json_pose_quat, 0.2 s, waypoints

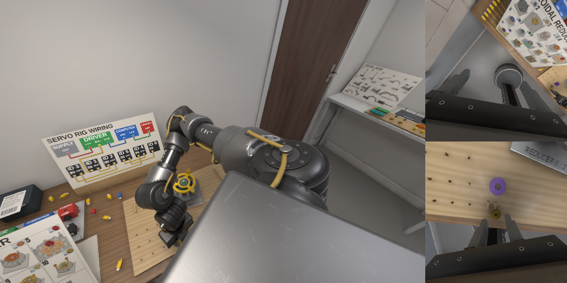R 312 -212 62, 0 0 -100, -20 -98 0, 37. L 521 359 445, 0 0 -100, 0 -100 0, 110. Base. Head -60 42. Camera 92 -73 755, 37 -64 -67, -87 -50 0
{"right": {"position": [0.312, -0.212, 0.062], "rotation": [0.001, 0.995, -0.102, 0.001], "gripper": 0.037}, "left": {"position": [0.521, 0.359, 0.445], "rotation": [0.000, -1.000, 0.000, 0.000], "gripper": 0.110}, "base": [0.000, 0.000, 0.000], "head": [-1.047, 0.732]}

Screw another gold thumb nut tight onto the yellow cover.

{"right": {"position": [0.312, -0.212, 0.052]}, "base": [0.000, 0.000, -0.001]}
